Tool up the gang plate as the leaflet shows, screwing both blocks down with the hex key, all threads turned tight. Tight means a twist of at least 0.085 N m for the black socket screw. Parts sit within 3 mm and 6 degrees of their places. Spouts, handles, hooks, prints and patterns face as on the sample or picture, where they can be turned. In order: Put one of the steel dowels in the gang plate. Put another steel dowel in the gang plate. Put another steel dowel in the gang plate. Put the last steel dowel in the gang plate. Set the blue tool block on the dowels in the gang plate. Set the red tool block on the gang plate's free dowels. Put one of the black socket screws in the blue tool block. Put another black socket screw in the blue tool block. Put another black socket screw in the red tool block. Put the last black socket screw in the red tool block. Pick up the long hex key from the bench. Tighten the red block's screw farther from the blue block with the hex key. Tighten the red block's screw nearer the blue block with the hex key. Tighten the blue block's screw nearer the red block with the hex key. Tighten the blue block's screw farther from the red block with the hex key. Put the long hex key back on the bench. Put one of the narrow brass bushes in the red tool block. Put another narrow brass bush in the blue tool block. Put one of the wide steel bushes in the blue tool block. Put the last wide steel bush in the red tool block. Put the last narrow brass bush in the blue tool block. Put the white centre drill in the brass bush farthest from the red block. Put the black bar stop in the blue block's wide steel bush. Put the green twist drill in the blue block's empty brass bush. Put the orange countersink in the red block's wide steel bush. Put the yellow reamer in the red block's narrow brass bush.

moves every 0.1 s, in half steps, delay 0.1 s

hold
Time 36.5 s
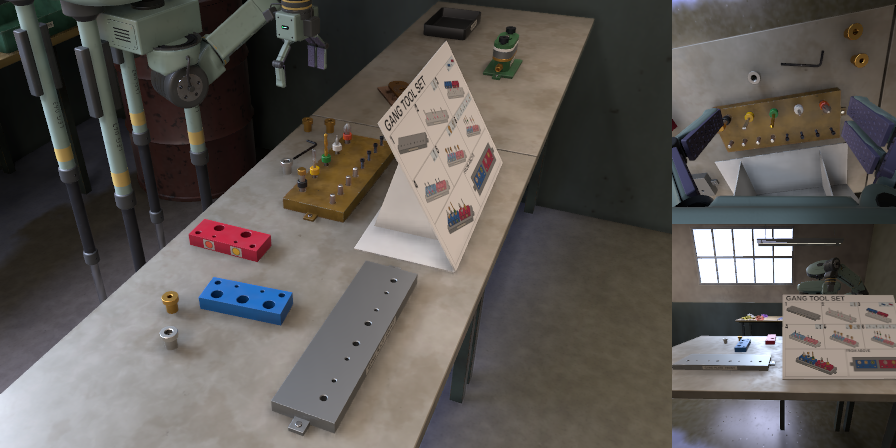C534 R478639599500600500557500583120e467612682

Re508510496
Re520522492
hold
hold
hold
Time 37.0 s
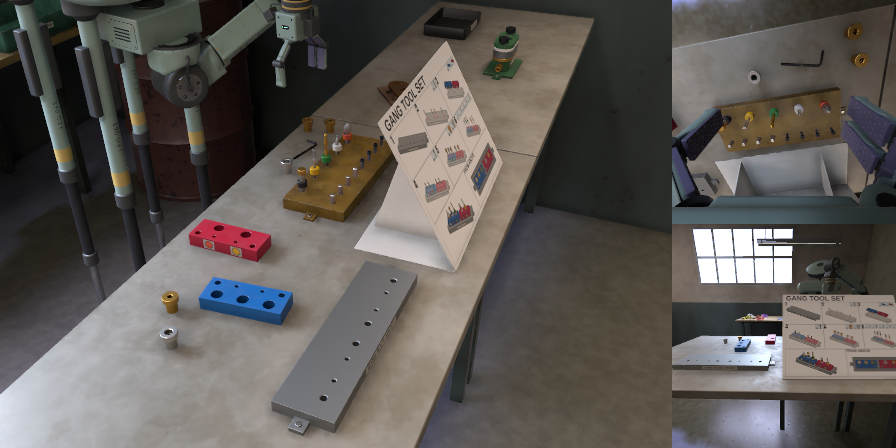C534 R478639599500600500557500582120e470614681

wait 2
B501499501
B504495502
B509488505
B515481508
B521475511
B525471513
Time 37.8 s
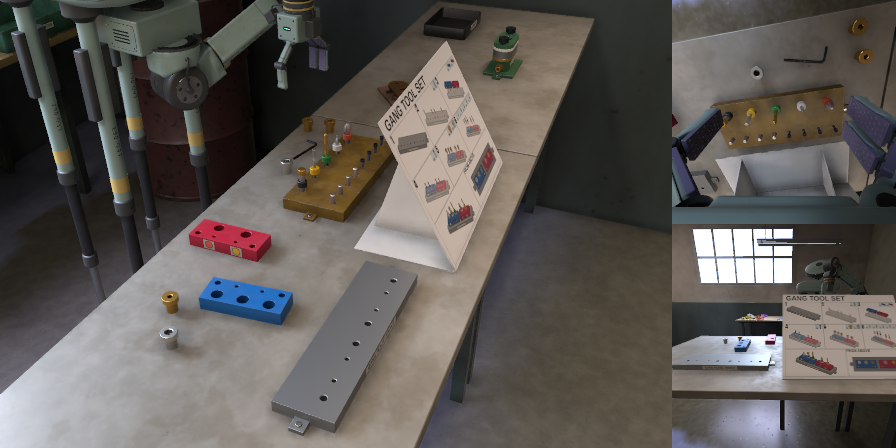C534 R479639595500600500555500583120e470614677

B528466516
B530463517
B533460518
B534459519
B534459519
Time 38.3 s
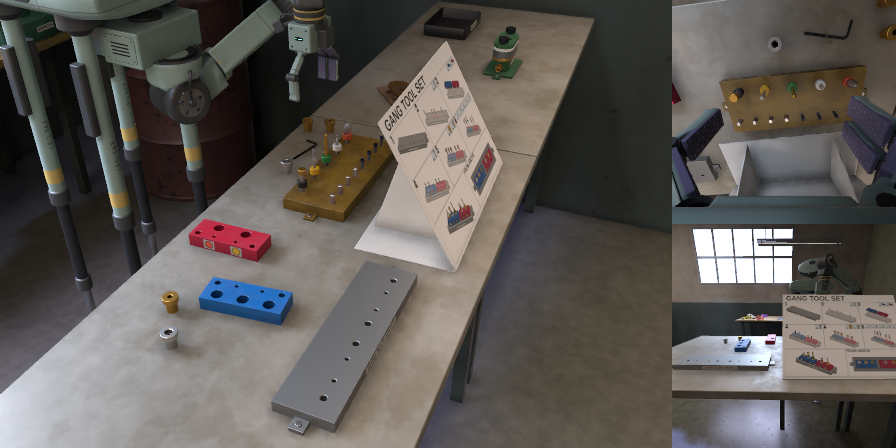C534 R486639579500600500551500586120e472614660

B533460518
B532462517
B529465516
B525470514
B521474512
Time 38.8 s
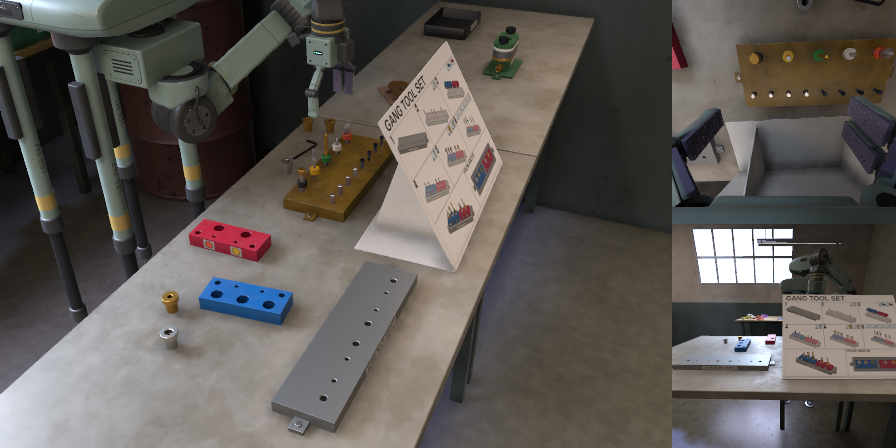C534 R495639560500600500545500589120e476614641

B516480509
B511486506
B506492504
hold
hold
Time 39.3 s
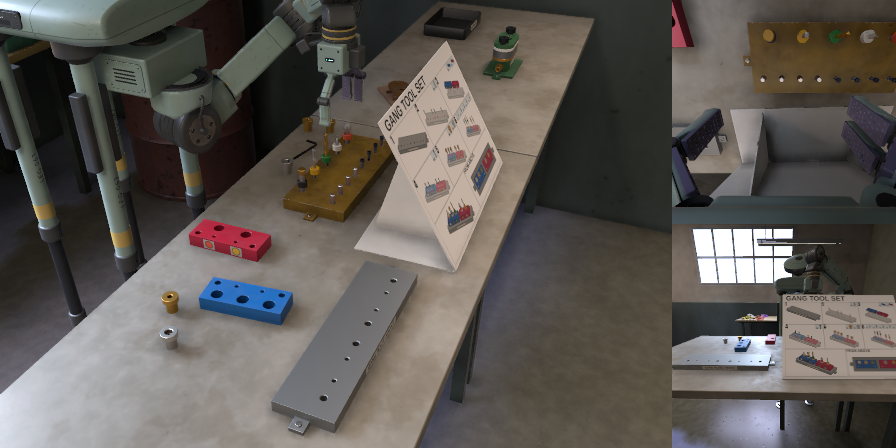C534 R499639553500600500542500591120e477614632

hold
hold
hold
R500498472500492500500
R501494441500484500500
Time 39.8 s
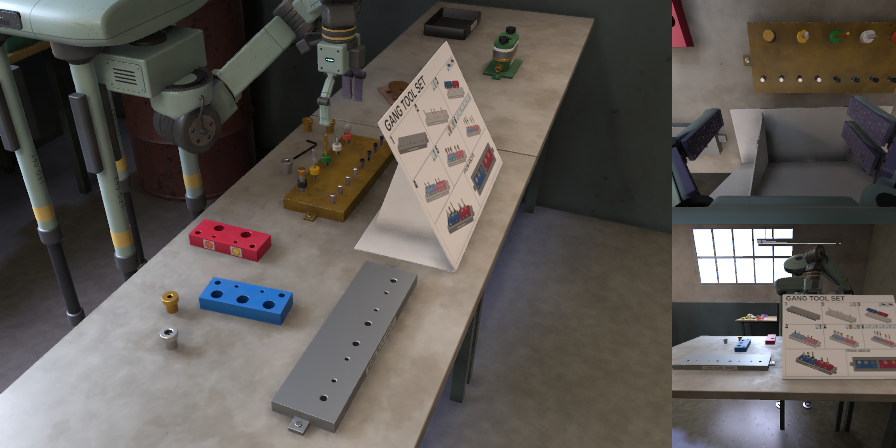C534 R499639553500600500541500591120e477614633

R503492412500474500500
R504492397500462500500e539474412
R502492390500454500500e552494400
R503492388498450499500e552504395
R503492388499446497500e539500395
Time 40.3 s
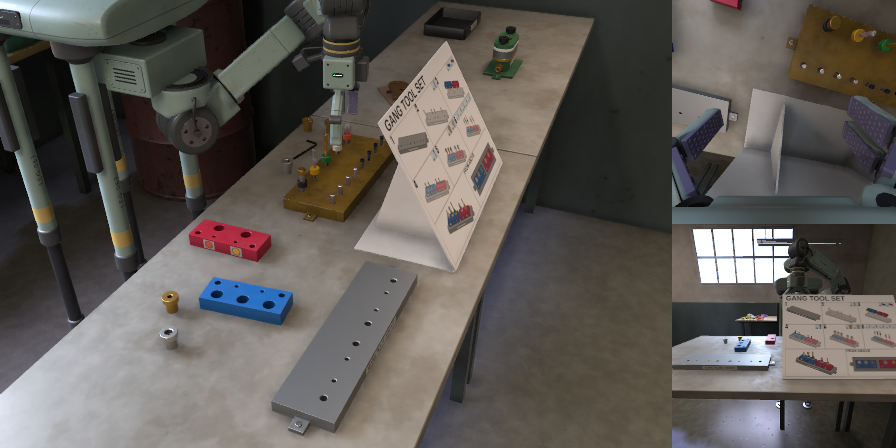C534 R500637525499600501507499600120e488608608

R503492388499444497500e531502392
R502494390498442499500e518496394
R504494391498440499500e513502392
R509492390498436499500e502496390
R515492390498434499500e489490391
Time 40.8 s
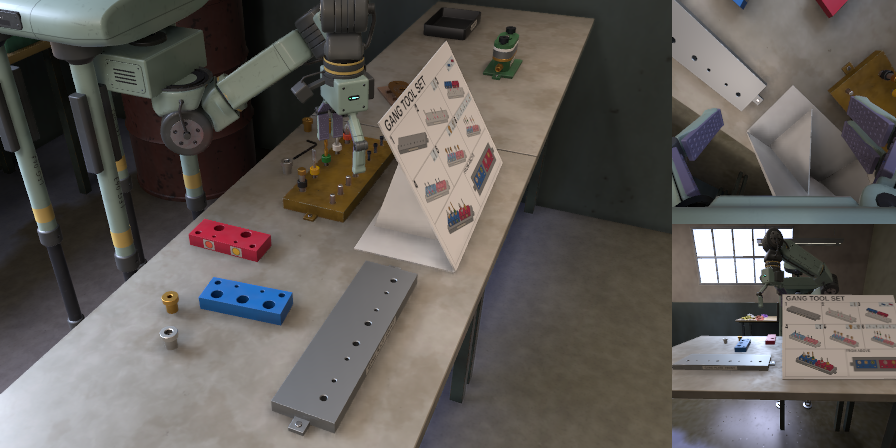C534 R501635498499600501459499591120e492608584

R528492395499434497500
R544490403499432497500
R568490425499430497500
R589492450499430497500
R602494491499430497500
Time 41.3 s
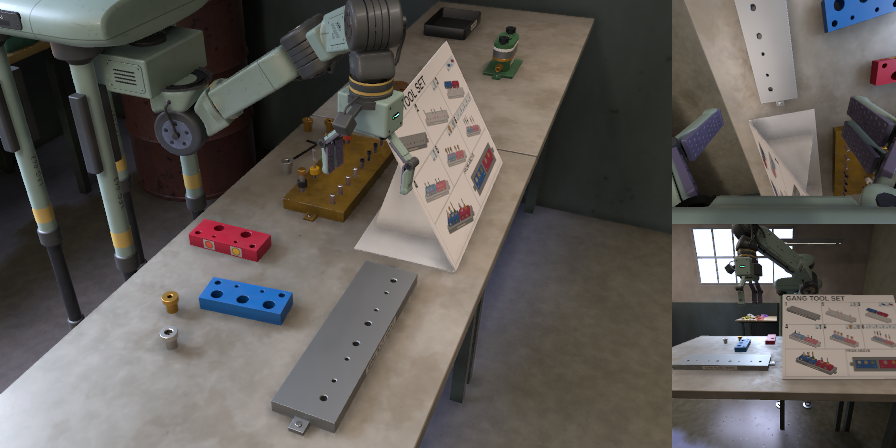C534 R512632474499600501413499550120e487607555

R601496527499432497500
R595498559499430497500
R580500577499432497500
R567502589499434497500
R560502597501434498500
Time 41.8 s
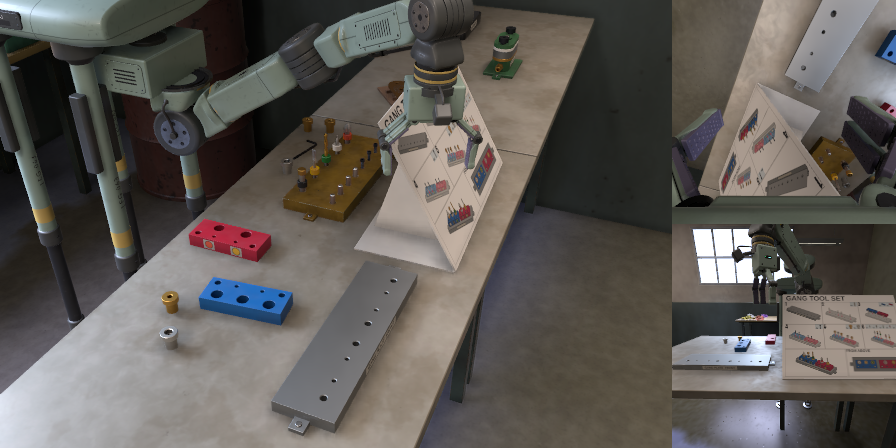C534 R536632485500600500401500489120e486609549

R550502600500438500500
R547502598500438500500
R544502600500442500500
R548504601500442500500
R547504598500448500500
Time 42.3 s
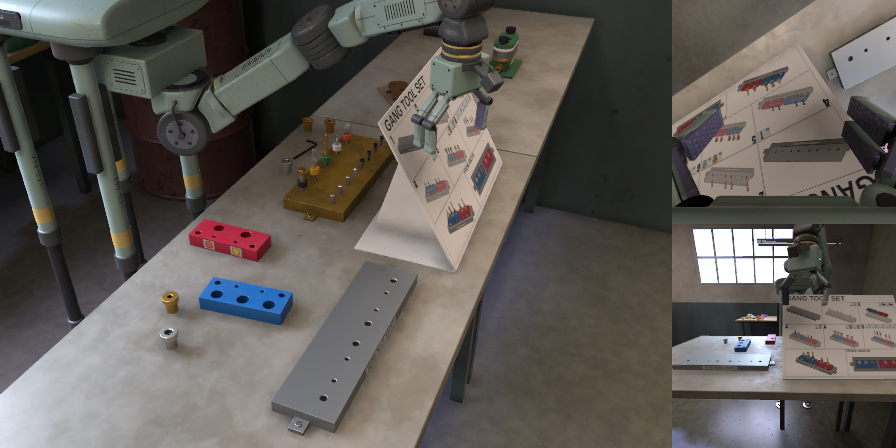C534 R549632512500600500422500437120e491607570

R546504600500450500500
R545504602500452500500
R544504595500460500500
R540502583502470501500
R530502562502482501500
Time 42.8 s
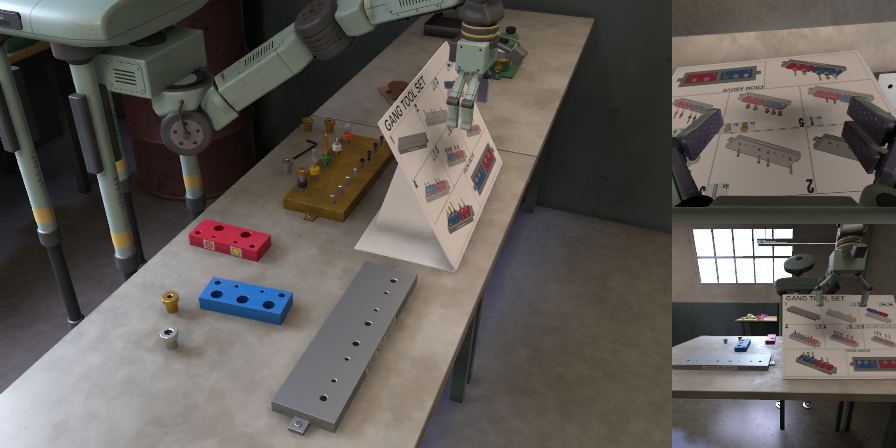C534 R562633540500600499457499410120e492608584

R515502533
R506500513501498498500
hold
hold
R488494474500500500460
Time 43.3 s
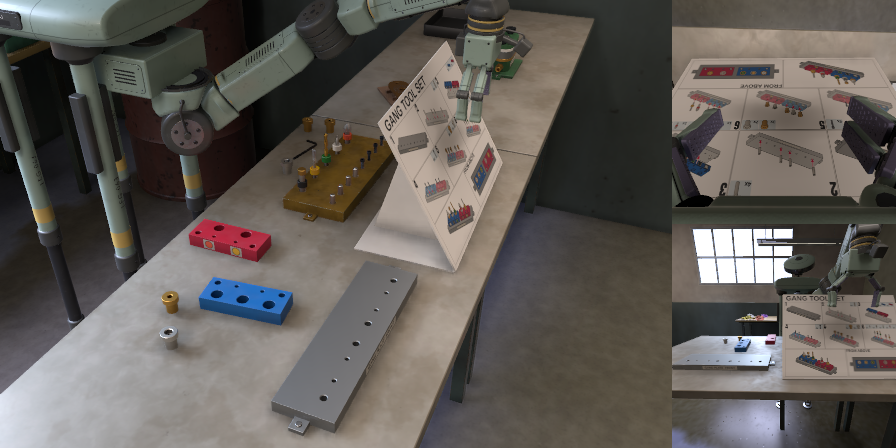C534 R564633544500600500460500408120e493608586

R475488448500500500460
R462488420500500500460
R455494409e502498465
R450498398e504504461
R450498398500500500460
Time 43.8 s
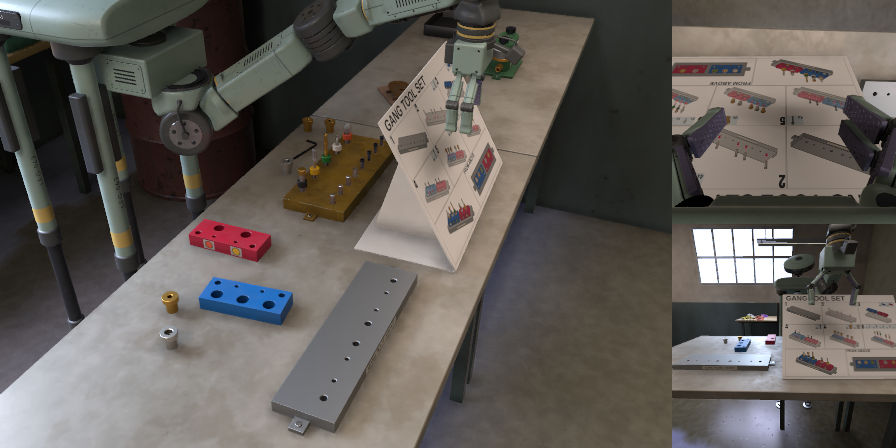C534 R556631527500600500460500408111e492607580

R452498399500502500460
R452500399499502502460
R451500401499500502460
R450500400500500500460
R444500403500500500460
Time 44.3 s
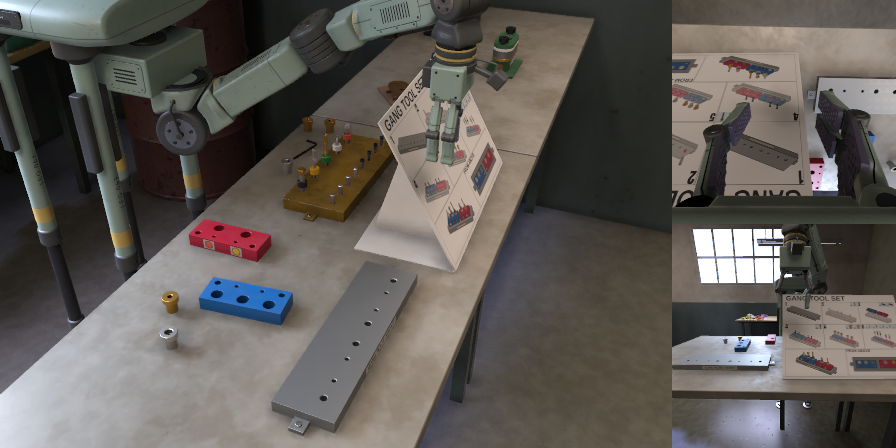C534 R543631500500600500460500408067e491608565

R440502407500500500462
R429502414
R419502425
R408502442498502499500
R400504459e503496514
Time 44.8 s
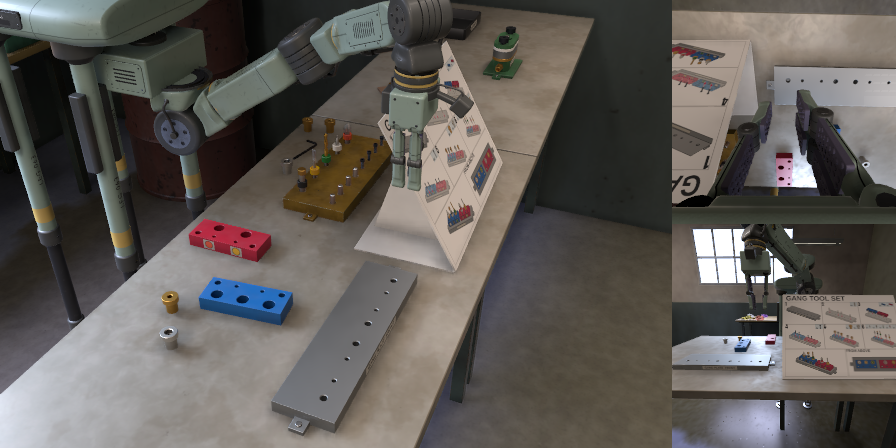C534 R524631478500600501460501408024e486607551

R395506484e513498535
R396508510e515496551
R407506544e518494573
R426506573e526508584
R452506595e532520593
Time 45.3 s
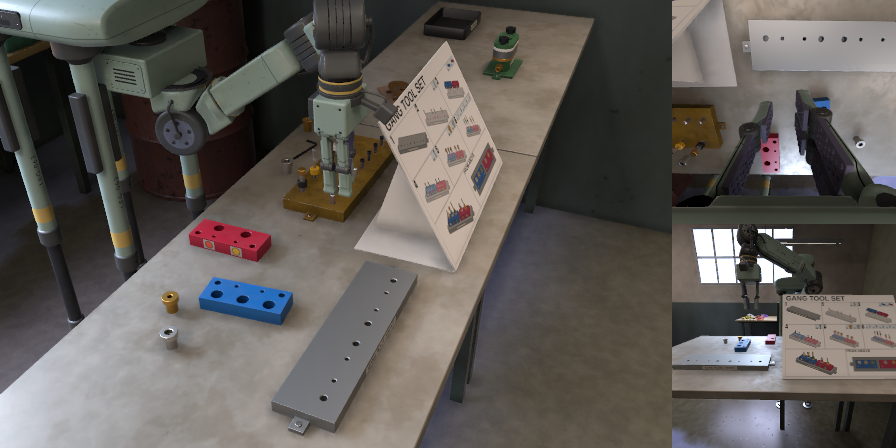C534 R496633482501600500459500409024e490606566

R473506607e524520601
R487504615
R496502614501502503500
R502504616
R504506615
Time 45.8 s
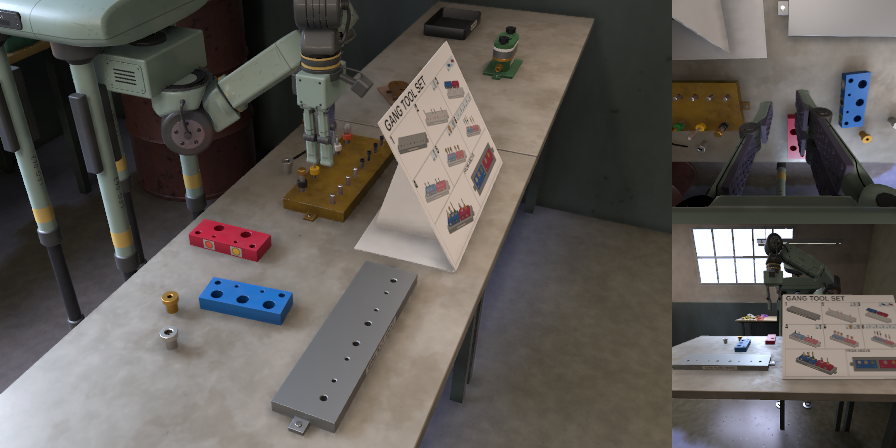C534 R492634508501600499458500409024e493609588

R504516615e483518609
R505528608
R504550599
R504570587
R502588563e483546575
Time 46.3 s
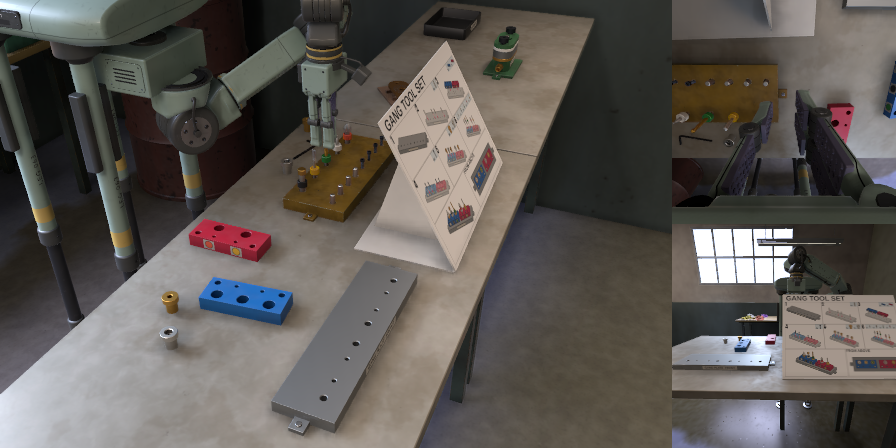C534 R493643535501600499458500409024e490617616

R502596541e485542556
R500590523
R501568509e494520521
R499538502e492500510
hold
